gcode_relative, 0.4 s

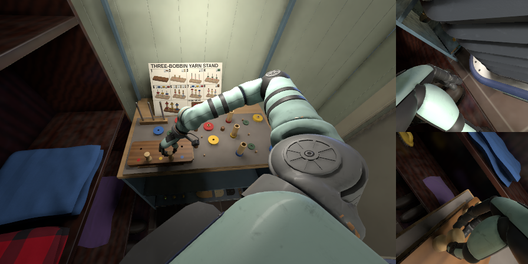R 396 -141 911, -1 -1 -100, 32 95 -1, 17, tips 12 25 104, 19 55 105, 3 54 105. L 39 247 466, -25 13 -96, -85 44 28, 81, tips 13 10 103, 18 -89 104, 3 -90 105. Base. Head -36 48. Camera 85 -46 1436, 50 -39 -77, -58 -81 3

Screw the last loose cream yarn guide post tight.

T1 G91 G1 X0.5 Y0.6 Z0.2 A0.2 B0.0 C-38.6 S1.9
T1 M100 (thumb) 1.0 -5.1 2.1
T1 M100 (index) -0.3 4.9 1.1
T1 M100 (middle) 0.2 2.6 0.1
